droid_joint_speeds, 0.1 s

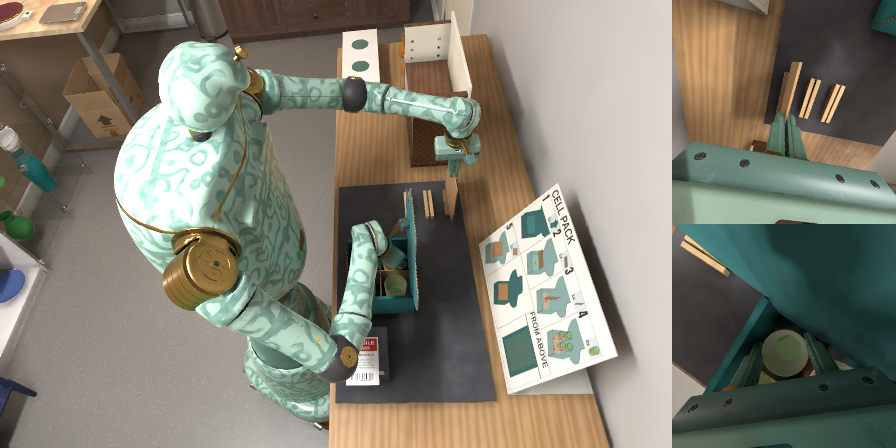R joints 44 20 -80 105 56 -87 61, 375 22 78, 29 29 -91, 71 -71 0, 56. L joints 62 27 -56 66 97 -116 -22, 554 239 163, 0 -1 -100, -100 1 0, 2. Torso joints 491. Base. Camera 351 -621 1158, -10 57 -81, 99 1 -12

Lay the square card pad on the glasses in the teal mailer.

[0.00, 0.00, 0.00, 0.00, 0.00, 0.00, 0.00, 0.54, 0.09, 0.06, -0.01, 0.14, 0.19, -0.19, 0.19, 1.00, 0.000, 0.000, 0.000, 0.00]
